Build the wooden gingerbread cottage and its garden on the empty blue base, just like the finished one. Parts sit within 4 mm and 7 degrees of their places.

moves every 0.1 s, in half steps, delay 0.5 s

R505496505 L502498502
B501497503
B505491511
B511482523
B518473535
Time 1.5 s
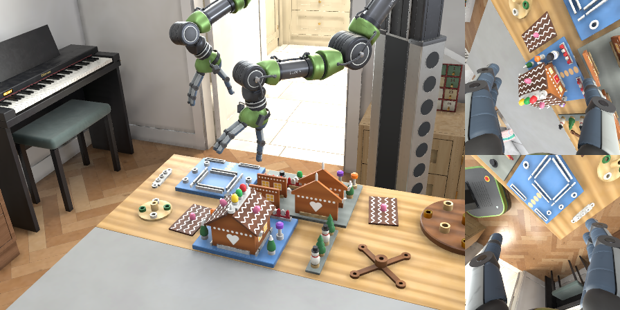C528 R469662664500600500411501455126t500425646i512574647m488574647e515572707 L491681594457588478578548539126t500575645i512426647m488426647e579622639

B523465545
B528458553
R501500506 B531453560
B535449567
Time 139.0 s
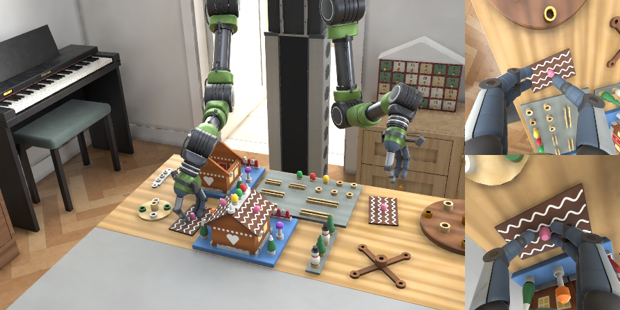C528 R450731590500600500575500567025t500478646i512521647m488520647e474675687 L608708594505598480435488425030t500524645i512477646m488476647e590697689

Rt500506499i500498499
Rt500502499i500497499m500497499
Rt500505498i500495498m500494498
Rt500508497i500491497m500491497
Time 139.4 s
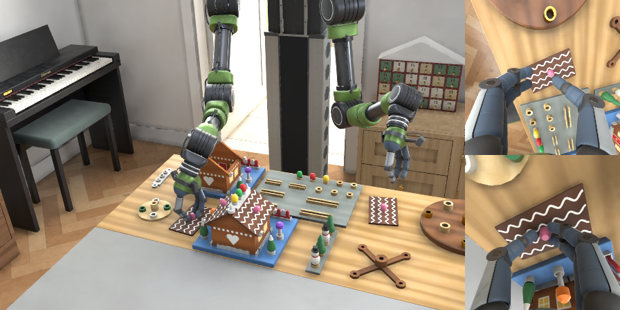C528 R450731590500600500575500567014t500484646i512515647m488515647e474675687 L608708594505598480435488425030t500524645i512477646m488476647e590697689

Rt500510495i500490496m500490496
R500498502t500510496
R500484502i500492497m500491497
R500464502
R500432502
R500406502
R497384508497500495500
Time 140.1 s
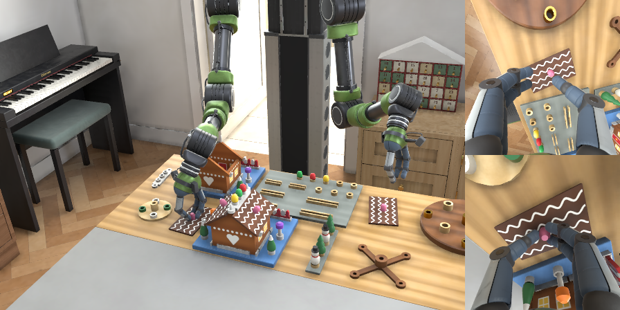C528 R450731590500600500575500567008t500488645i512512647m488513647e474675687 L608708594505598480435488425030t500524645i512477646m488476647e590697689

R496374513494498489500
R495374530491498484500
R494378546491496480500
R492386568490496478500
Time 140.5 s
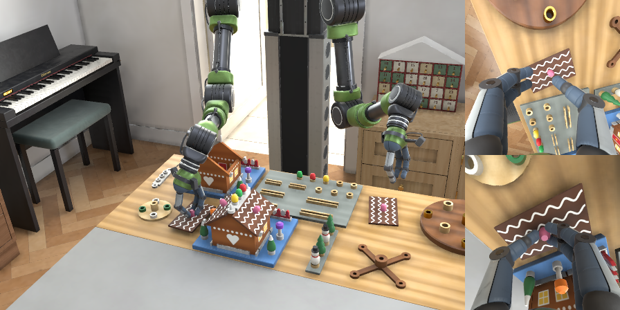C528 R450724590500600500575500567008t500488645i512512647m488513647e474675687 L608708594505598480435488425030t500524645i512477646m488476647e590697689

R491396584490496478500
R488412599490498476500
R490426610490498476500
R491442620490496476500
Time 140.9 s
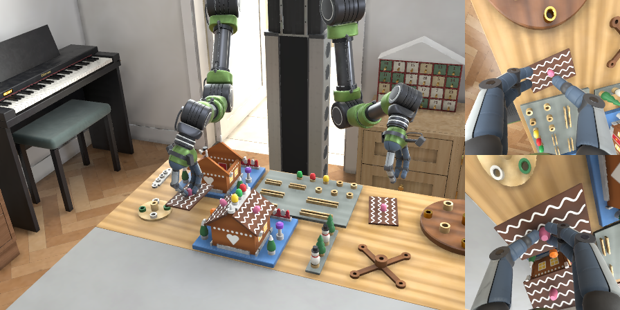C528 R450704592507600496574498567008t500488645i512512647m488513647e472675688 L608708594505598480435488425030t500524645i512477646m488476647e590697689

R493458629490496476500
R497480631490496476500
R501502632490496474500
R506534623490496474500
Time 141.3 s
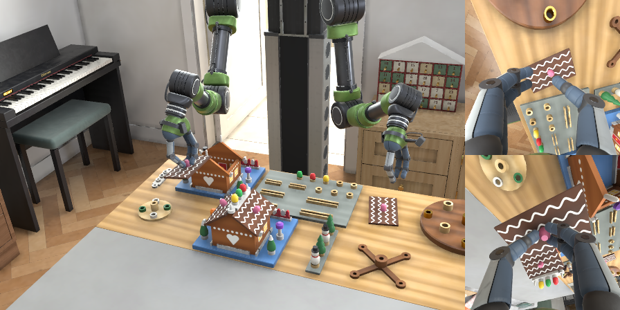C528 R449687606519598490572493569008t500488645i512512647m488513647e468680695 L608708594505598480435488425030t500524645i512477646m488476647e590697689

R513560610488496474500
R520584581490498474500
R523592551490498476500
R524582525493498482500
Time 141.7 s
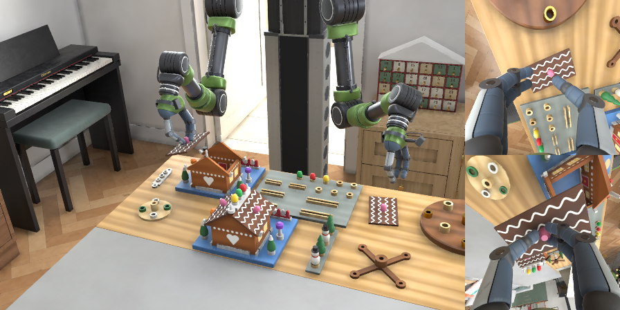C528 R448680627533593484569488571008t500488645i512512647m488513647e465687708 L608708594505598480435488425030t500524645i512477646m488476647e590697689

R521564510496498487500
R512538502
hold
hold
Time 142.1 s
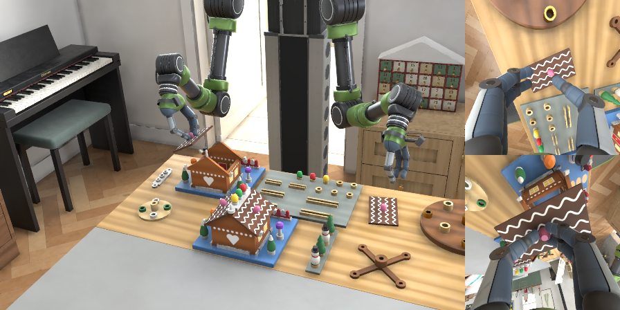C528 R451690643546586479566483573008t500488645i512512647m488513647e470695728 L607708594505598480435488425030t500524645i512477646m488476647e590697689

hold
hold
R504504501498500500500
R508508501496502499500
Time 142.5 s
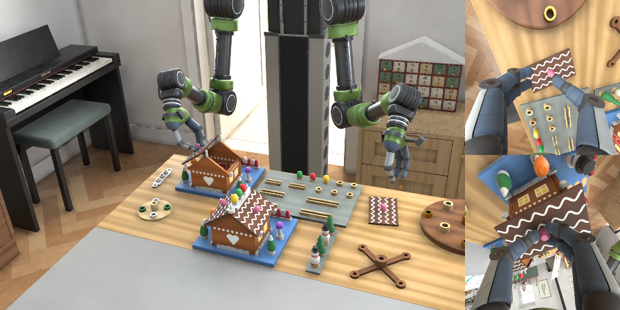C528 R454701645553582477564479574008t500488645i512512647m488513647e473697734 L607708594505598480435488425030t500524645i512477646m488476647e590697689

R510512500
R510512500
R504508499
R502506502
hold
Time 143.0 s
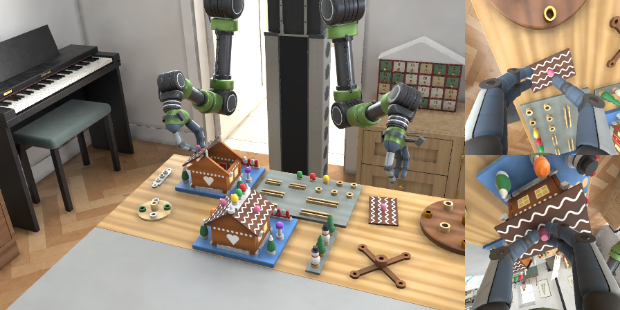C528 R454701645553582477564480574008t500488645i512512647m488513647e474697735 L607708594505598480435488425030t500524645i512477646m488476647e590697689

hold
R500500502
hold
hold
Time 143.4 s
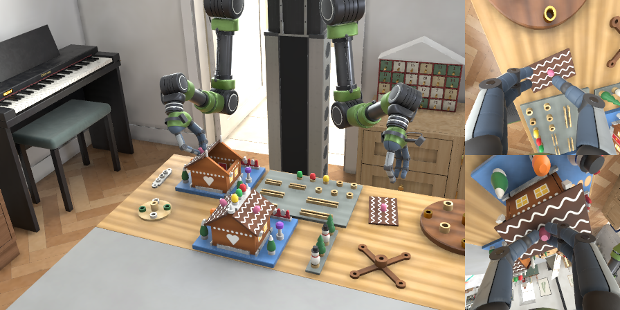C528 R456703644553581476564480574008t500488645i512512647m488513647e475698736 L607708594505598480435488425030t500524645i512477646m488476647e590697689

R500498502t500505498i500496499m500496498 Lt500499500m500502499
Rt500499500i500499500m500499500 L500496502t500496499i500503499m500505499
R500496502t500498500i500502500m500502500 Lt500499500i500501500m500501500
R498492502t500498500i500503500m500503500 L500492502t500496499i500504499m500504499
R491480506500502500500t500497500i500504500m500504500 L500484502502504500500t500500501i500499500m500500501
R484464511500506502500t500493500i500507500m500507500 L496474499504510501500t500496499i500502499m500503499
R472440521501516508500m500505500 L485472491510520502500t500500501i500500501m500500501
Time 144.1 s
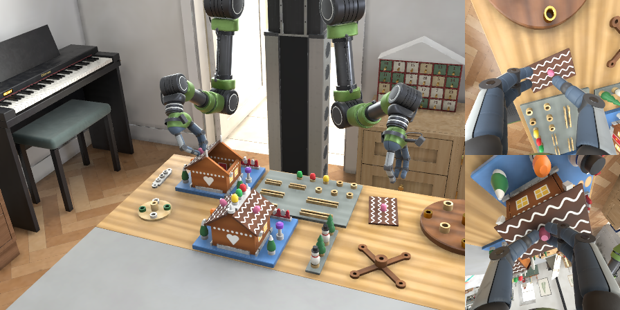C528 R456703645553581476564480574008t500487645i512512647m488513647e475698736 L607708594505598480435488425029t500524645i512477646m488477646e590697689

R462424532502528513500t500496500i500504500 L470484485514528502500t500496499i500503500m500503499
R451418546503538517500 L460518477518534503500t500502501i500500501m500499501
R440424560505542517500 L454554473520538502500
R430438573507544518500 L460580477520538502500
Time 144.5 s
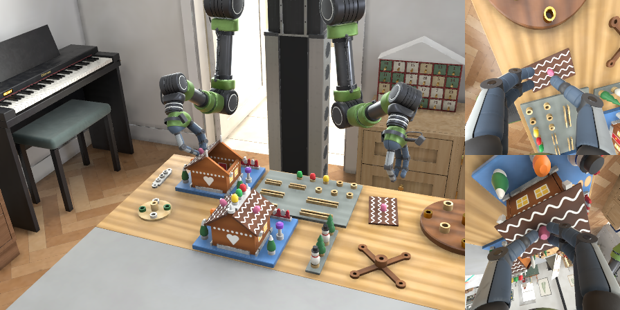C528 R455701645553581475565480574015t500484646i512516647m488516647e474697735 L607706594504598480434488426024t500521645i512479646m488480646e590697687

R424452584509546518500 L468588484518536499500m500499500
R421470591509546518500 L481576491512528500500
R418484597511546518500 L490558498508520499500
R417498599511544516500 L498534502
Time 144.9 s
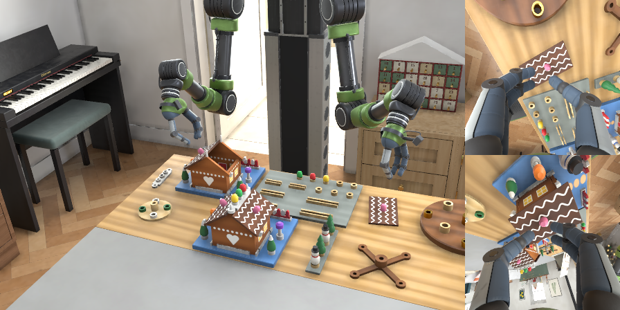C528 R446688652540586467579486559025t500479646i512521647m488521647e472697733 L601708590500599490421494439023t500520645i512480646m488481647e592695679

R417510601513544517500 L500516502
R417522599514544515500
R420532597516546515500
R422542596516546513500
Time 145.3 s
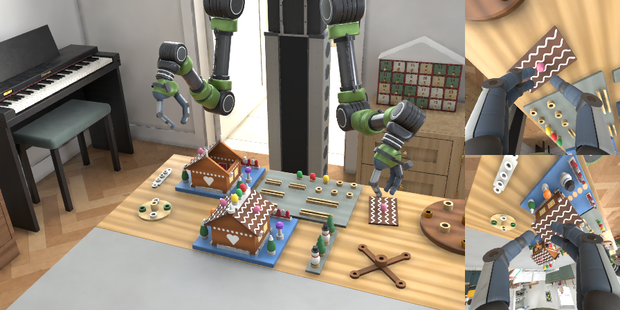C528 R434682664524590463592492538025t500479646i512521647m488521647e471697735 L597720588499600498412499452024t500521645i512480646m488480647e592694675

R427550591518546513500
R432560583518546511500
R440570575518546511500
R450578562519544509500
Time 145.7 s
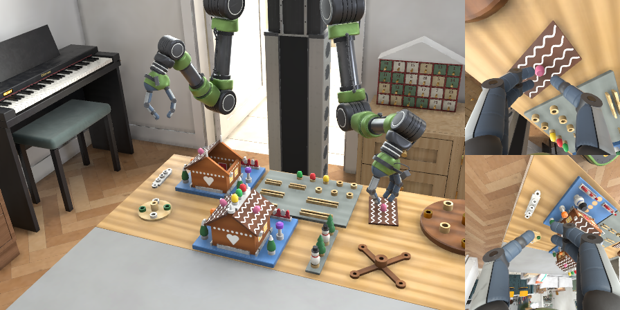C528 R418684682504594466600499509025t500479646i512521647m488521647e473698741 L597723588499600499411499455024t500521645i512480646m488480647e592694675

R463580548519540507500
R478570531515532507500
R489556516511522504500
R497534506506512503500
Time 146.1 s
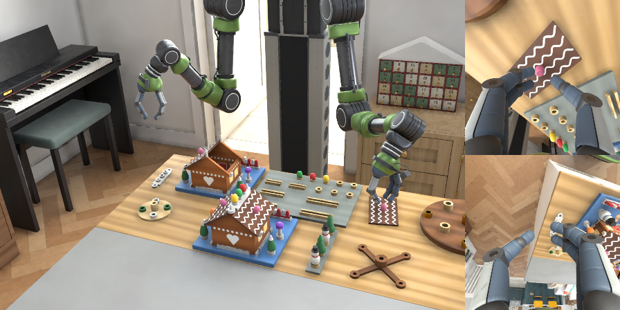C528 R406694697490597476598506483025t500479646i512521647m488521647e479699747 L597723588499600499411499455024t500521645i512480646m488480647e592694675

hold
R500504502
hold
hold
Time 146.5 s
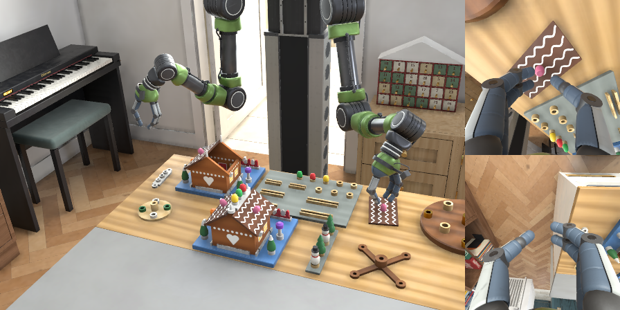C528 R401706703483598488593512464025t500479646i512521647m488521647e483699750 L597723588499600499411499455024t500521645i512480646m488480647e592694675

hold
hold
R500502502 L502498500
hold
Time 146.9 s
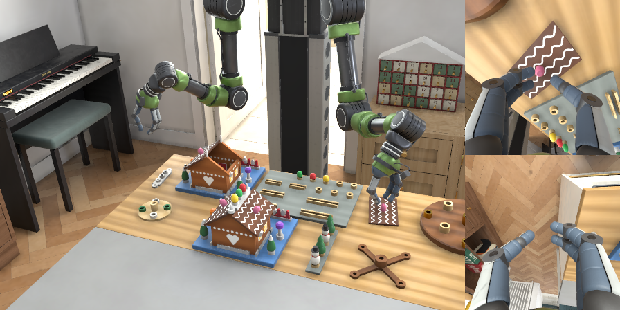C528 R401708703482598490592513462025t500479646i512521647m488521647e484699751 L597723588499600499411499455024t500521645i512480646m488480647e592694675

hold
R502500500
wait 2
R500498502
L502508502
L501524504502500498500
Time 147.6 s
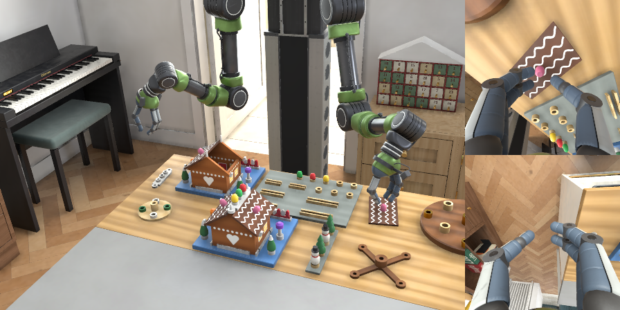C528 R401708703482598490592513462025t500479646i512521647m488521647e484699751 L597723588499600499411499455024t500521645i512480646m488480647e592694675

L503536505
L501542504
L502534502
L500520502
hold
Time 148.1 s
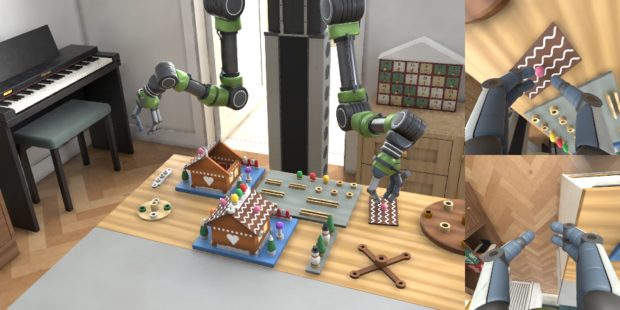C528 R401708703482598490592513462025t500479646i512521647m488521647e484699751 L598725588500600500411500455024t500521645i512480646m488480647e592694676

hold
Lt500496500i500504500m500504500
Lt500495500m500505500
Li500505500m500505500
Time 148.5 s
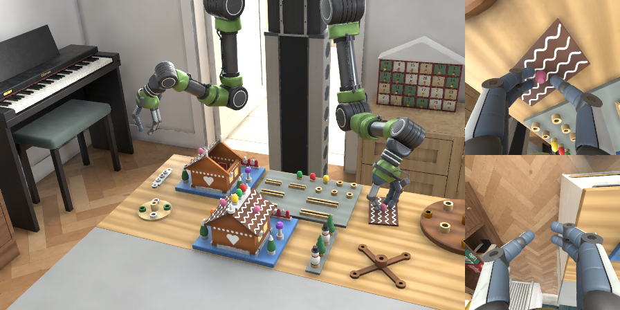C528 R401708703482598490592513462025t500479646i512521647m488521647e484699751 L598731588500600501411500455024t500521645i512480646m488480647e591694677

Lt500495500i500505500m500505500
Lt500495500i500505500m500505500
Lt500495500i500505500m500506500
Lt500495500i500505500m500500499
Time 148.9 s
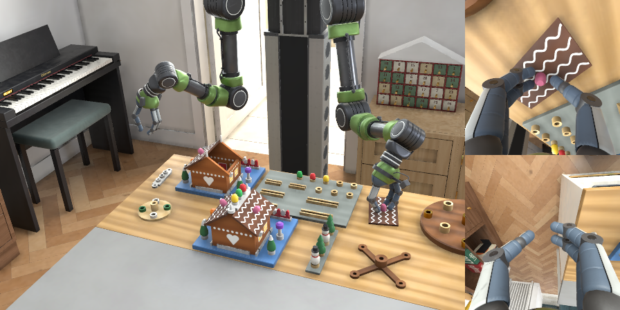C528 R401708703482598490592513462025t500479646i512521647m488521647e484699751 L598731588500600500411500455019t500519645i512482646m488482647e591694677

Lt500497499i500502499m500503499
Lt500494497i500504498m500506498
Lt500491495i500507496m500509496
L500498502i500507497m500509497
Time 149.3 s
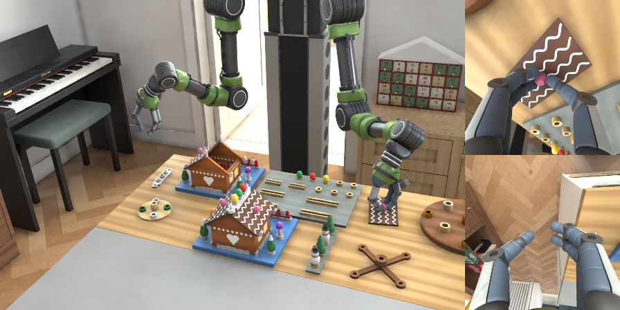C528 R401708703482598489592513462025t500479646i512521647m488521647e484699751 L598731588500600500411500455010t500514646i512487647m488486647e591694677

L495484505500502502500t500491496i500507497m500509497
L484468507501502506500
L460450517502504513500t500491497
L434442527503504517500
L410440539505506517500
L395444544505506517500
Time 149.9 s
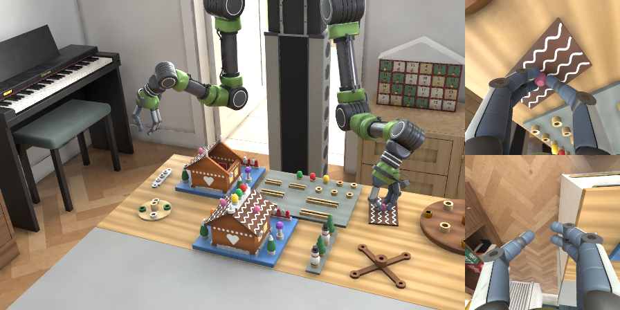C528 R401708703482598490592513462025t500479646i512521647m488521647e484699751 L598731588500600501411500455008t500513645i512488646m488487646e591694677

L386448547505506517500
L382452548505506517500
L382456548505506517500
L382458548505504517500
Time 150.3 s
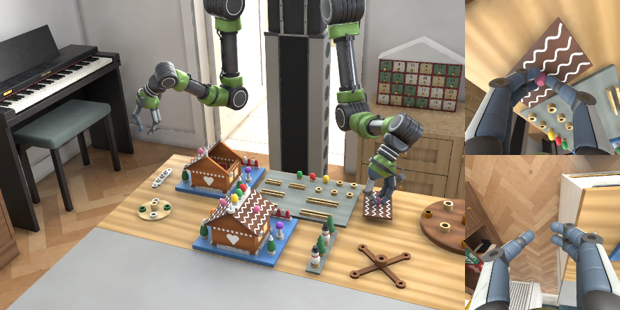C528 R401708703482598490592513462025t500479646i512521647m488521647e484699751 L590723591493600502410495457007t500512645i512488646m488487647e590695678

L382460548505504517500
L379462550505504517500
L379464550505504515500
L379466550505506515500
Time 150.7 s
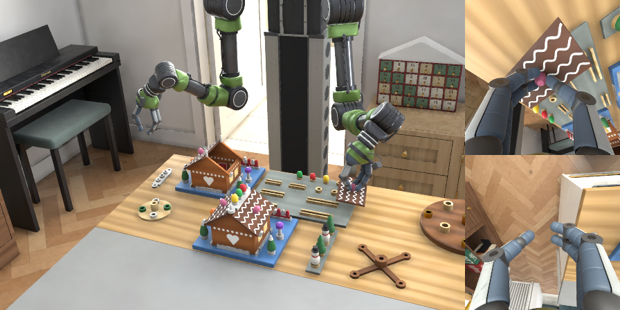C528 R401708703482598490592513462025t500479646i512521647m488521647e484699751 L571715598484599505409487460007t500512645i512488646m488487647e586696682

L379466550505506515500
L379468550505506517500
L379470550505504517500
L377472549505504517500
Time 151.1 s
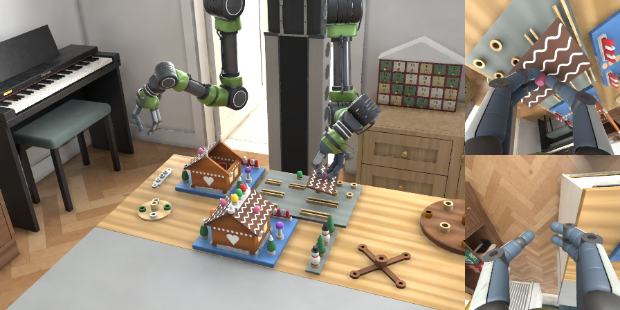C528 R401708703482598490592513462025t500479646i512521647m488521647e484699751 L550708607475597508410480462007t500512645i512488646m488487647e582697686

L377474549505504517500
L377478549507504518500
L379482550507506518500
L379486550507506518500
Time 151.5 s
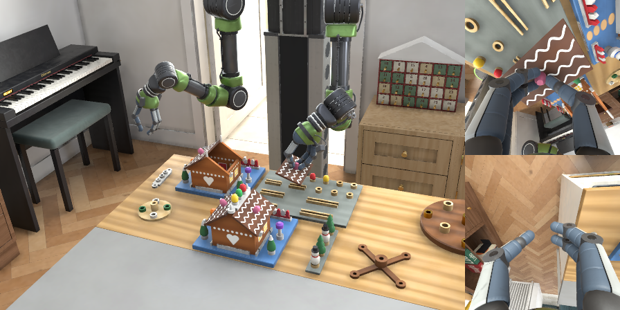C528 R401708703482598490592513462025t500479646i512521647m488521647e484699751 L526702616467593513411473464007t500512645i512488646m488488647e579697688

L384492548507506518500
L390500545507504519500
L414512535507504518500
L443522524506504513500
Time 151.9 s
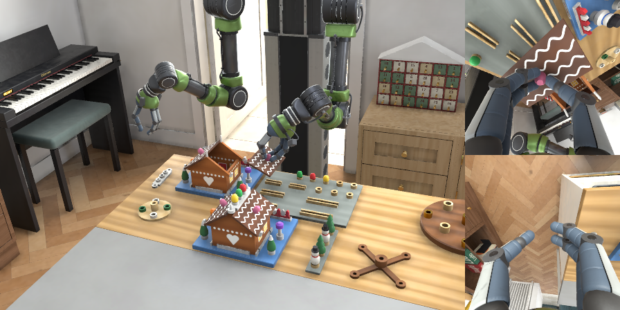C528 R401708703482598490592513462025t500479646i512521647m488521647e484699751 L508698623459590516412467465007t500512645i512488646m488488647e576697688

L471520513503502509500
hold
hold
hold
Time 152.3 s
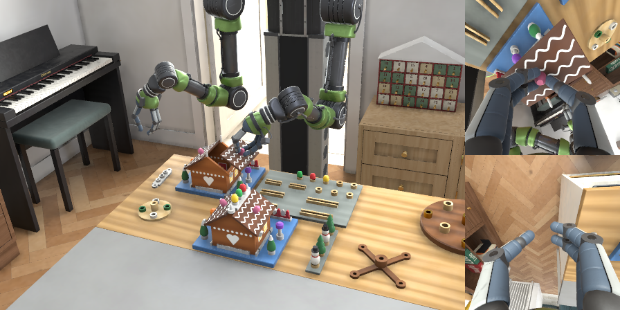C528 R401708703482598490592513462025t500479646i512521647m488521647e484699751 L486698632451584522415459466007t500512645i512488646m488488647e572697689

hold
hold
hold
hold
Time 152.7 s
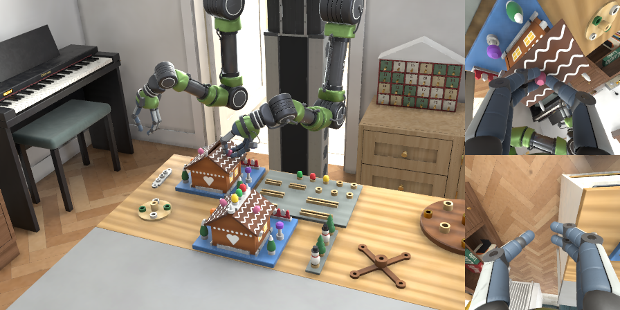C528 R401708703482598490592513462025t500479646i512521647m488521647e484699751 L482700633448582524416456467007t500512645i512488646m488488646e572697690

L504500501
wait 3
L500502502504496503500
L498504502505490505500
L493508503
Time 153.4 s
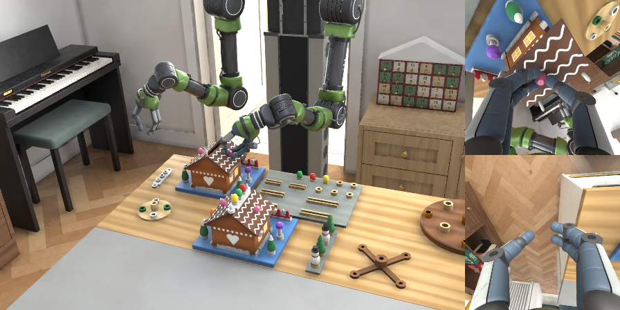C528 R401708703482598489592513462025t500479646i512521647m488521647e484699751 L482700633448582524416456467007t500513645i512488646m488488646e573697690

L493510505
L495508503t500490496i500505499m500507498
L500506502
hold
hold
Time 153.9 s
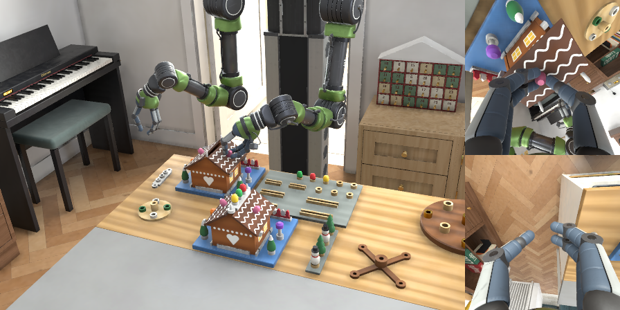C528 R401708703482598490592513462025t500479646i512521647m488521647e484699751 L482701633446581524418456463007t500513645i512489646m488488646e573697691

hold
L502500502t500493497i500504499m500505498
L502498502t500498499i500501499m500502499
Lt500501500i500499500m500499500
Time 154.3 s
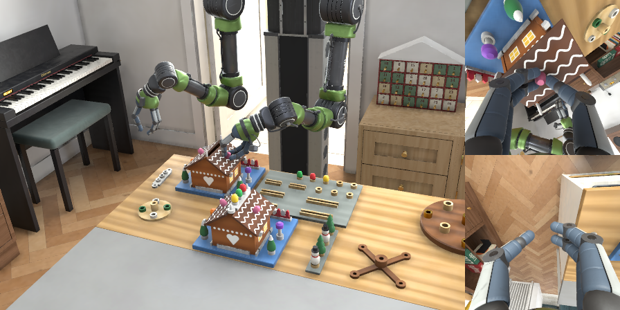C528 R401708703482598489592513462025t500479646i512521647m488521647e484699751 L481702633445580523419455462007t500513645i512488646m488488647e574697692

L502494500t500502500i500498500m500498500
L509482497500502500500t500503500i500497500m500496500
L511464496498504498500t500504500i500496500m500496500
L498442502496512489500t500506500i500492500m500493500
L474428510491522480500i500494500m500495500
L435430523488528474500
L403442533487532471500i500499500
L380462544487532473500
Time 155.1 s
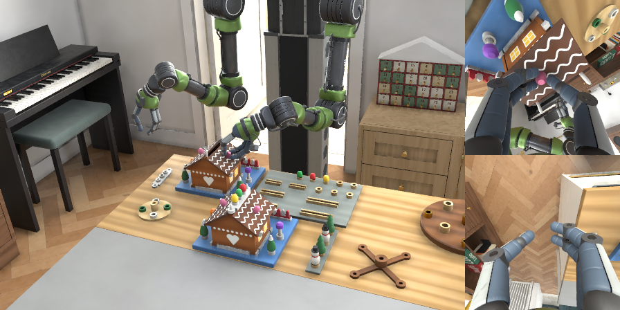C528 R401708703482598489592513462025t500479646i512521647m488521647e484699751 L482700633446580524418456463015t500517645i512485646m488484647e573697691

L371480550484532475500
L371498552484530477500
L371510552482528478500
L373524550482528478500
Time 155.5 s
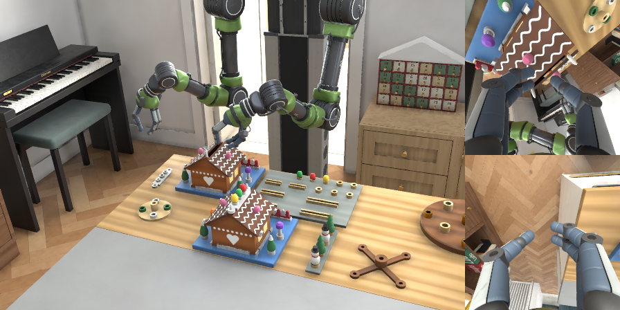C528 R401708703482598490592513462025t500479646i512521647m488521647e484699751 L471689637463589525408467480024t500521646i512479646m488480647e561693680

L375536551481528480500
L382552548481528482500
L388566545479528482500
L401584541478530484500
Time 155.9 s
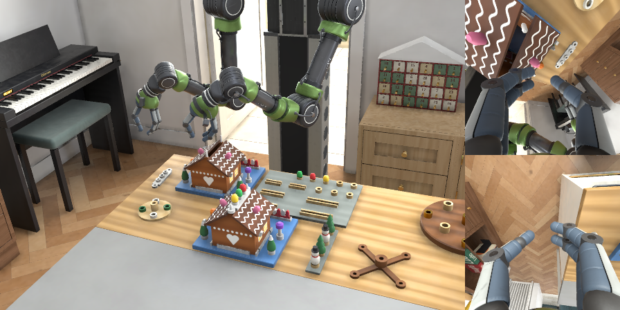C528 R401708703482598490592513462025t500479646i512521647m488521647e484699751 L452688644479595523402479497025t500521646i512479646m488480647e541683675

L416600536477530484500
L441612526478528486500
L462614518480524488500
L482598509485516493500
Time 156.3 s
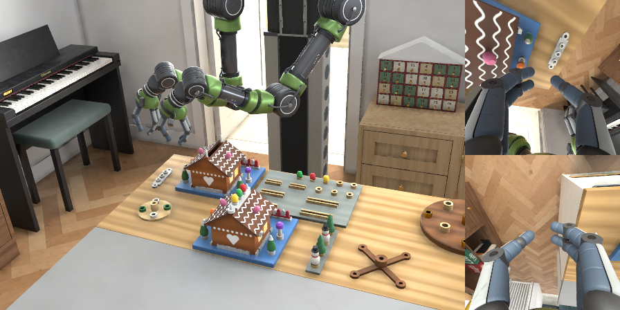C528 R401708703482598490592513462025t500479646i512521647m488521647e484699751 L431696652494599514402492516025t500521646i512479646m488480647e525673676

L495576503
L502546500
hold
hold
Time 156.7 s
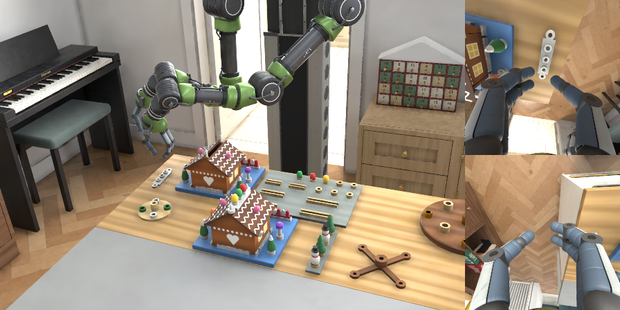C528 R401708703482598489592513462025t500479646i512521647m488521647e484699751 L419714657506600502405505532025t500521646i512479646m488480647e514662680

hold
hold
hold
hold
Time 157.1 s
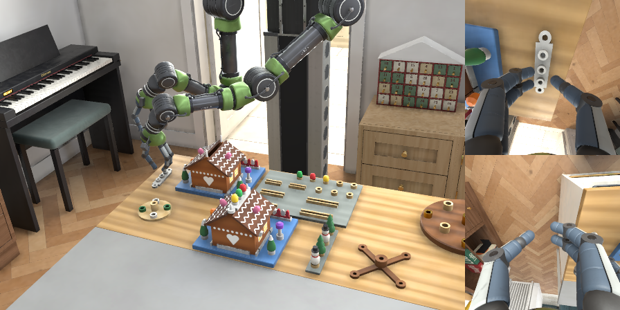C528 R401708703482598489592513462025t500479646i512521647m488521647e484699751 L418724657507600498407507535025t500521646i512479646m488480647e512661680

hold
L504496501
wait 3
L500514498i500499500
L498528498498502502500t500496499i500502500m500503499
L498538498t500499500m500501500
L500538500t500497499m500502499
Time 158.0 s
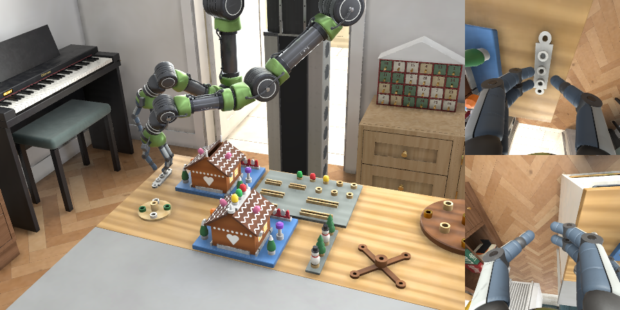C528 R401708703482598489592513462025t500479646i512521647m488521647e484699751 L418724657507600498407507535025t500521646i512479646m488480647e512661680

L502526500t500501500m500500501
hold
Lm500500501
hold
hold
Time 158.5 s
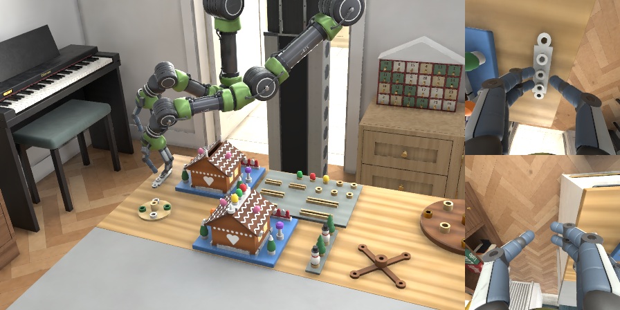C528 R401708703482598489592513462025t500479646i512521647m488521647e484699751 L417729656506600497407507536021t500520645i512481646m488481646e511659680

Lt500496500i500504500m500504500
hold
Lt500496500i500504500
Lt500496500i500504500m500504500
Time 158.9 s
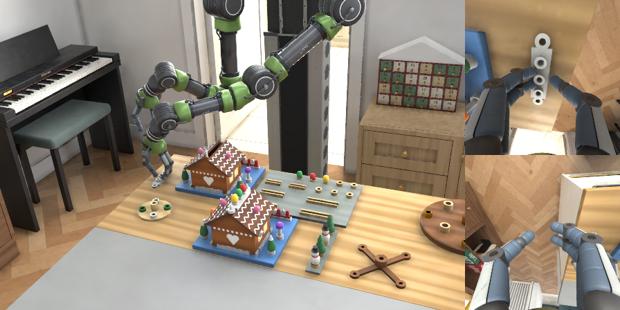C528 R401708703482598489592513462025t500479646i512521647m488521647e484699751 L417731656506600497407507536021t500520645i512481646m488482646e511659680

Lt500496501i500504501m500504501
Lt500496501
Lt500501500i500504500m500498500
Li500503500
Lt500494498i500504499m500504499
